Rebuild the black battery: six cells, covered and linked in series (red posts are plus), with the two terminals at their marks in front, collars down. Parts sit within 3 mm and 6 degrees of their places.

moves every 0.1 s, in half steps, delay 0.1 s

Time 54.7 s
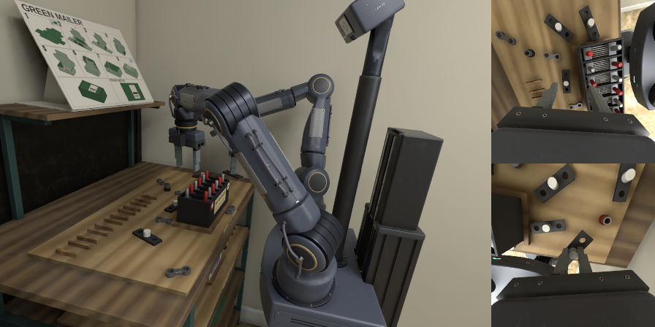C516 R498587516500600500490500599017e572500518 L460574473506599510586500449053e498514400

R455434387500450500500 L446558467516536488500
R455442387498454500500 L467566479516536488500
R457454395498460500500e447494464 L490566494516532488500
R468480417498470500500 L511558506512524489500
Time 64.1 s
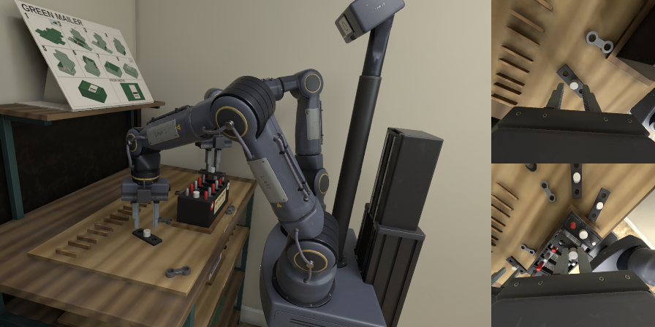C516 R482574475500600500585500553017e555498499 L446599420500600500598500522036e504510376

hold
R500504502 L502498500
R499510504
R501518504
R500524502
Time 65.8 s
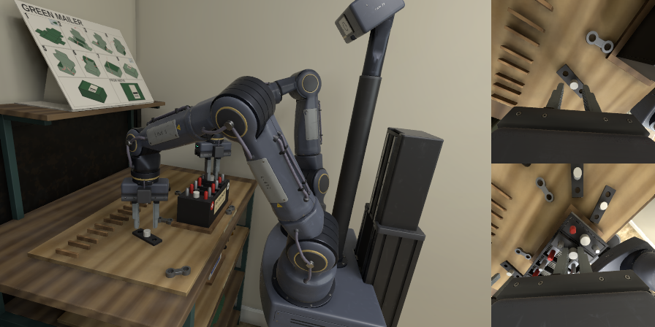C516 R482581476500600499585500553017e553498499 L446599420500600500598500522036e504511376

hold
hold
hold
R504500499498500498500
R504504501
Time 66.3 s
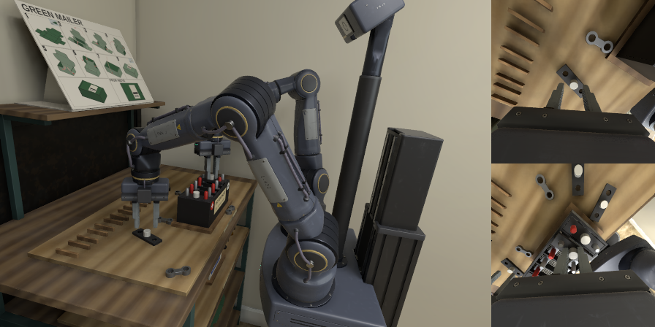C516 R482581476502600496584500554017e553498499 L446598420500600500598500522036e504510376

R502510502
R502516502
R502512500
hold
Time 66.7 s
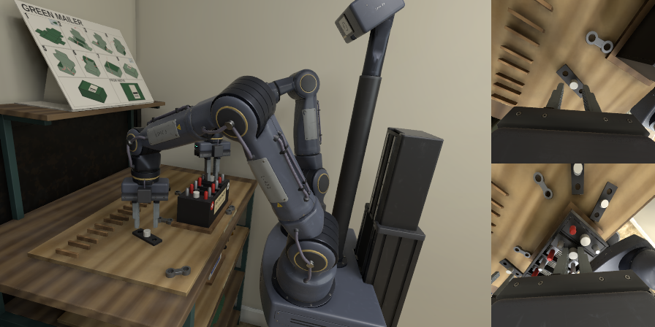C516 R482582476503600495584500554017e552498499 L446598420500600500598500522036e504510376

hold
hold
R502500500500500500510
R502500500500500500507
hold
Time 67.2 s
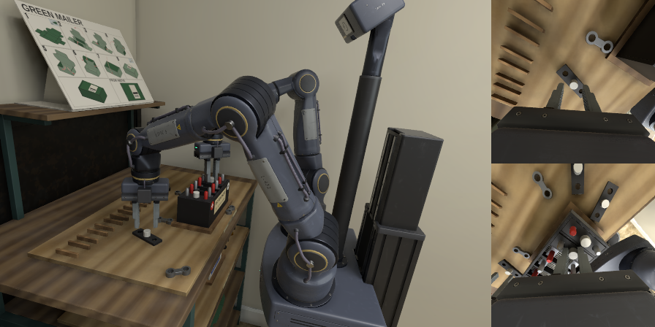C516 R482583476503600495584500554017e551498499 L446598420500600500598500522036e504510376

hold
hold
hold
R502486502
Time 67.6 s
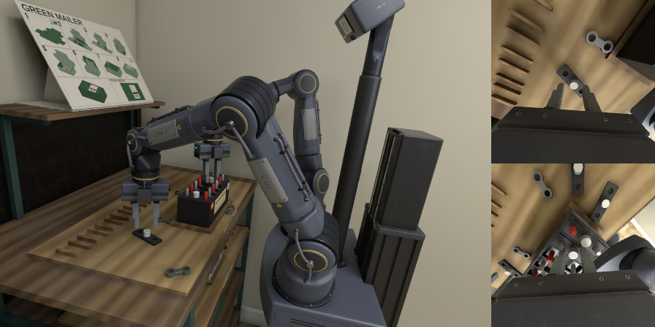C516 R482583476503600495584500554026e551498499 L446598420500600500598500522036e504510376

R502464502
R506454517500506500500
R514460544502516502500
R523486579502530502512
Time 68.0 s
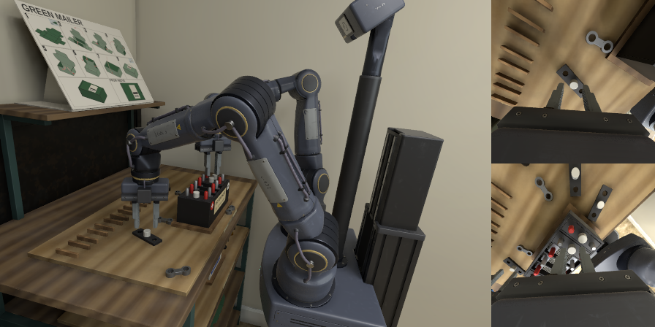C516 R483577478503600495586500552024e553498500 L446598420500600500598500522036e504510376

R529520604504540501500
R529558606504548501500
R524590585506550501500
R518596553506540501500
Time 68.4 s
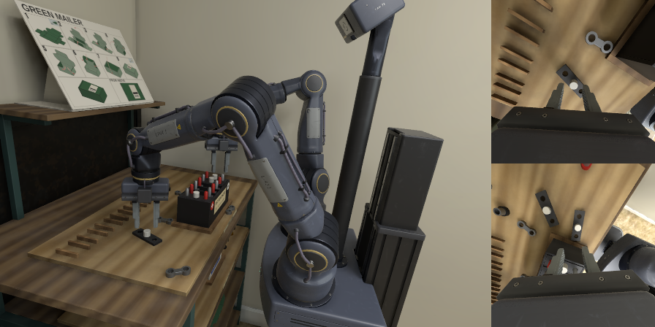C516 R487581496501600497596500528035e560498508 L446598420500600500598500522036e504510376

R510584528504528501500e471500480
R504552509502514502500
R502522502
hold
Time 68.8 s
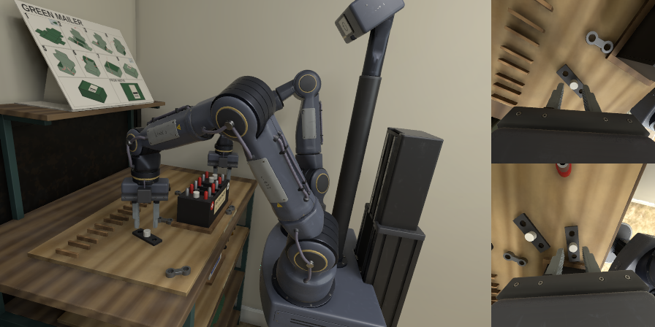C516 R489598504500600500600500507036e556498505 L446599420500600500598500522036e504510376

R502498500
hold
R500506500
R500522500
R502530500
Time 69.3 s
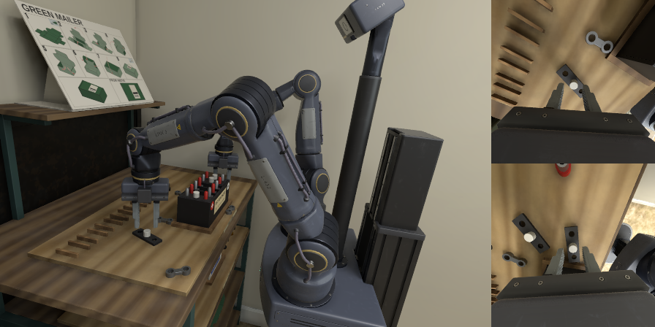C516 R489599504500600500600500507036e556498505 L446598420500600500598500522036e504510376

R502528500500500502500
R502518500500500502473
hold
hold
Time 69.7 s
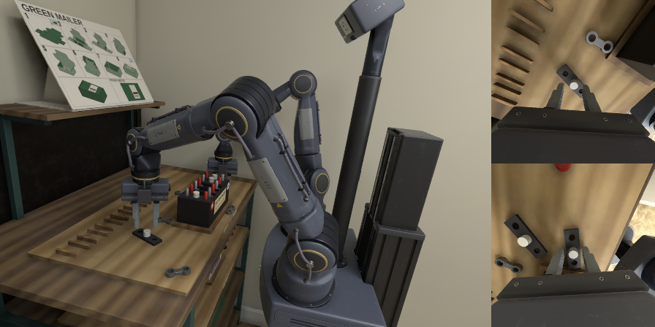C516 R489605504500600500600500507036e552499504 L446598420500600500598500522036e504510376

hold
hold
hold
R502492502500498500500
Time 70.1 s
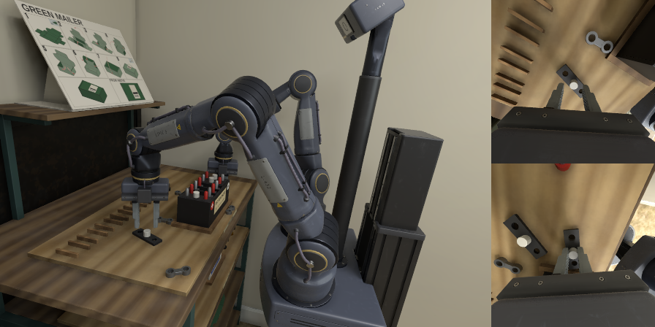C516 R489605504500600500600500507017e552499504 L446598420500600500598500522036e504510376

R501480506500492500500
R502466510500482500500
R501454512500472500500
R498442511500462500500
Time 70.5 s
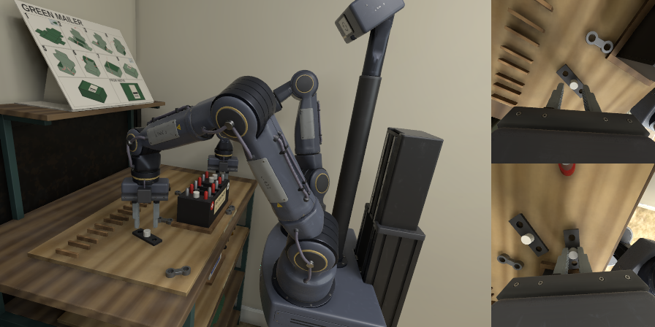C516 R489601505500600500599500513017e555499505 L446598420500600500598500522036e504510376

R495428507500452500500
R490416494500446500500
R486408474500446500500
R482404453500446500500
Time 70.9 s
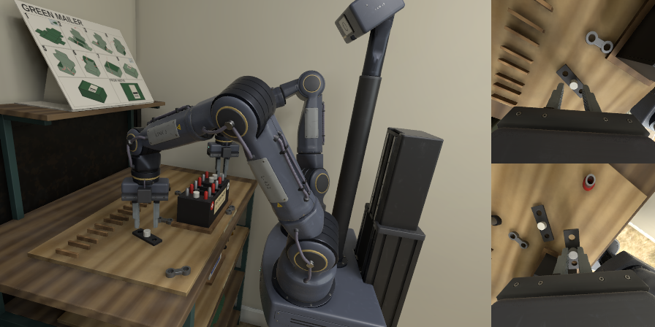C516 R488589506499600500592501539017e561499509 L446598420500600500598500522036e504510376

R481412432500450500500
R479426412500452500500
R481448402500456500500
R484472397500454500500
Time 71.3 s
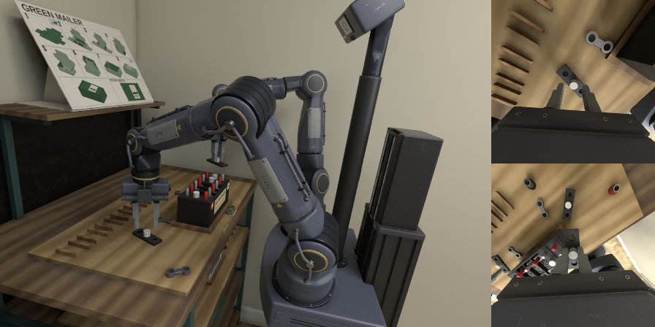C516 R484569493499600500568501573017e560498507 L446598420500600500598500522036e504510376

R487496403500450500500
R491518420500452500500
R497530439500458500500
R500532461500468500500
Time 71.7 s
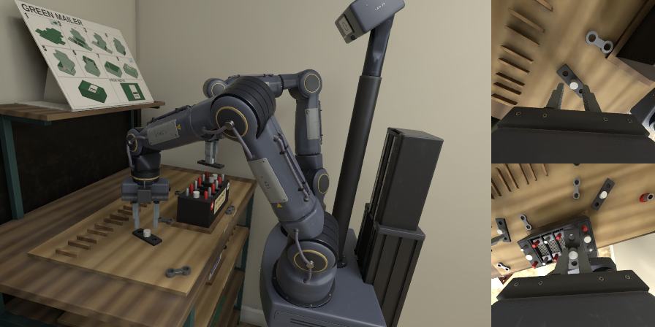C516 R481567473500600500539500592017e554498500 L446599420500600500598500522036e504510376

R501530477498478500500
R502524489498486500500
hold
hold
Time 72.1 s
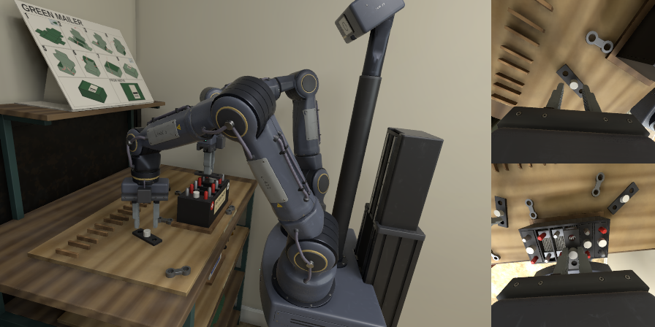C516 R480573468500600500523500597017e551498498 L446598420500600500598500522036e504510376

hold
hold
R502502500 L502514502
R502508500 L504528501
R502520500 L504532501
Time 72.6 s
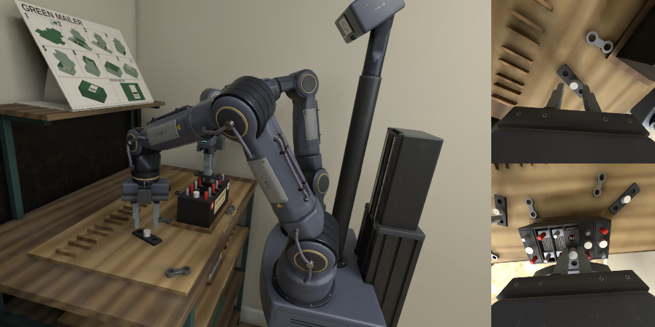C516 R480574467500600500522500598017e551498498 L446599420500600500598500522036e504511376

R502526500 L502522500
R502528500 L502512500
R502528502
R502524502
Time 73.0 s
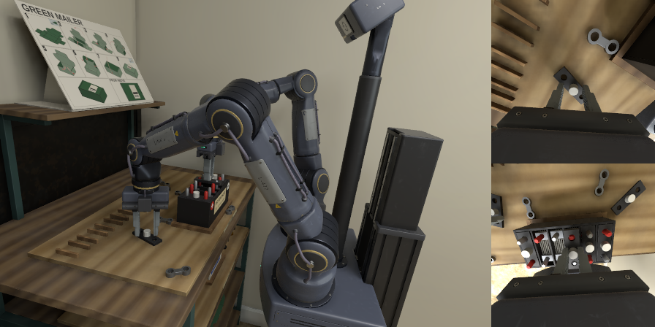C516 R480579467500600500522500598017e550499498 L447605420500600500598500522036e502512377

R502518502
R502510500
hold
hold
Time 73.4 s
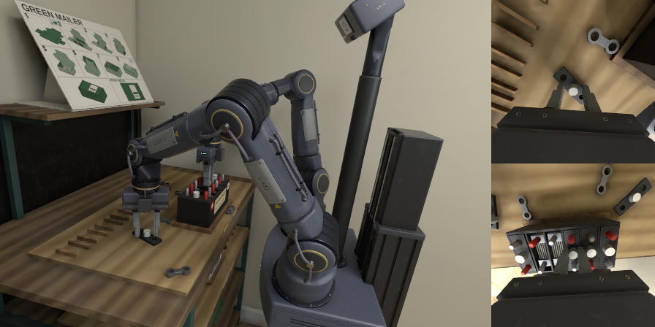C516 R480583467500600500522500598017e548499497 L447605420500600500598500522036e502512377

R502500500500500502510 L500498502500500502473
R502500500500500502507
R502500500500500500500
L502498500
hold
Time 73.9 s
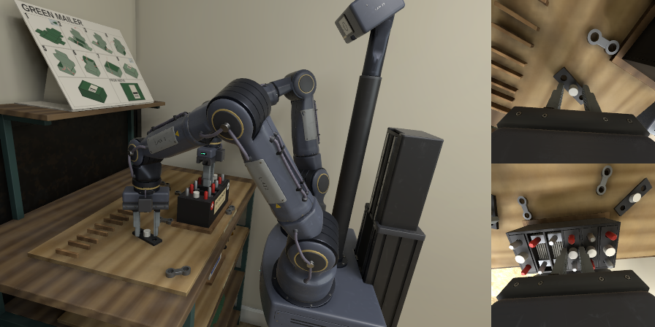C516 R480583467500600500522500598027e549499497 L447605420500600500598500522035e502512377

hold
hold
hold
R502494502 L502494500
R502478502 L502472502500498500500
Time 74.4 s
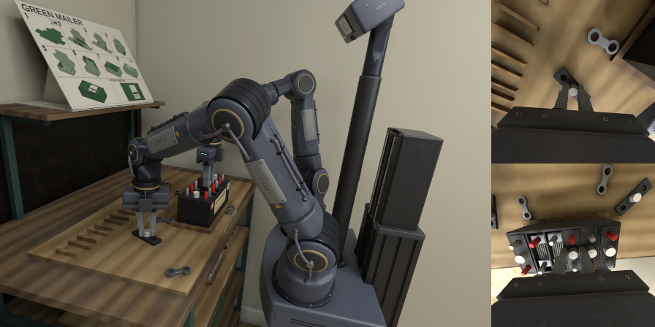C516 R480583467500600500522500598024e548499497 L447605420500600500598500522017e502512377

R501458504 L503442503500496500500
R496452521 L510408508500490500500
R489458543500502500512 L520386516500484500500
R480468578 L536378533500478500500
